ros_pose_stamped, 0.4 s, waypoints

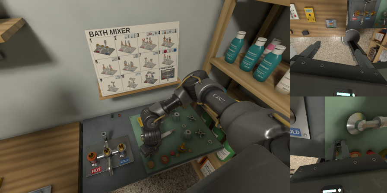R 397 -210 27, 0 0 -100, 21 -98 0, 17. L 400 271 531, 0 0 -100, -39 -92 0, 110. Base. Head -27 43. Camera 124 -38 767, 65 -33 -69, -46 -89 0
right_pose: {position: {x: 0.3965, y: -0.2104, z: 0.0271}, orientation: {x: 0.994, y: 0.107, z: 0.001, w: 0.002}}
right_gripper: {position: 0.0175}
left_pose: {position: {x: 0.3999, y: 0.2706, z: 0.5312}, orientation: {x: 0.980, y: -0.200, z: 0.000, w: 0.001}}
left_gripper: {position: 0.1100}
base: {forward: 0.0000, left: 0.0000, turn_left: 0.000}
head: {pan: -0.476, tilt: 0.757}

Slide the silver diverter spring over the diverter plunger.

right_pose: {position: {x: 0.4277, y: -0.0869, z: 0.1225}, orientation: {x: 0.994, y: 0.106, z: 0.001, w: 0.002}}
right_gripper: {position: 0.0102}
left_pose: {position: {x: 0.3998, y: 0.2707, z: 0.5312}, orientation: {x: 0.980, y: -0.200, z: 0.000, w: 0.001}}
base: {forward: 0.0002, left: 0.0000, turn_left: 0.000}
head: {pan: -0.474, tilt: 0.758}
